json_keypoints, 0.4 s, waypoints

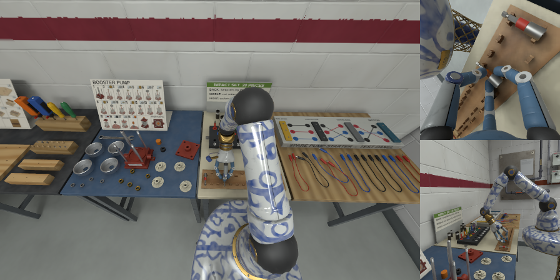R 352 93 28, -57 0 -82, 82 1 -57, 17, tips 0 -15 145, 15 8 147, -16 8 146. Base. Camera 16 153 727, 63 2 -78, 3 -100 0
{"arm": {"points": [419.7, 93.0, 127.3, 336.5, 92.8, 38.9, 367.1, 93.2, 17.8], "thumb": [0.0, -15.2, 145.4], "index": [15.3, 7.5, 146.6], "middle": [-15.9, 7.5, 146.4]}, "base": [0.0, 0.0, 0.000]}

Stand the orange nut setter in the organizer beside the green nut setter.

{"arm": {"points": [433.4, 67.8, 164.7, 372.2, 71.1, 61.0, 391.8, 69.9, 51.7], "thumb": [0.0, -13.9, 144.7], "index": [8.3, 5.6, 143.6], "middle": [-8.5, 5.4, 143.4]}, "base": [-0.2, -0.1, 0.000]}
